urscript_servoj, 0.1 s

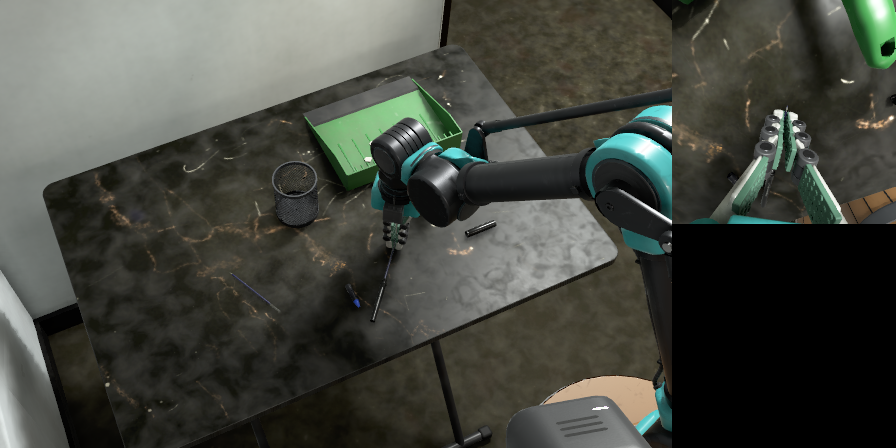R joints -62 29 137 0 90 -122, 487 481 781, 1 0 -100, 8 -100 0, 2. Camera -338 262 2059, 53 21 -82, 35 -94 -2
servoj([-1.0850, 0.5135, 2.3952, -0.0070, 1.5626, -2.1360])
rq_move(250)

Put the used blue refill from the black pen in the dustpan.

servoj([-1.0538, 0.5347, 2.3760, -0.0143, 1.5602, -2.1679])
rq_move(255)
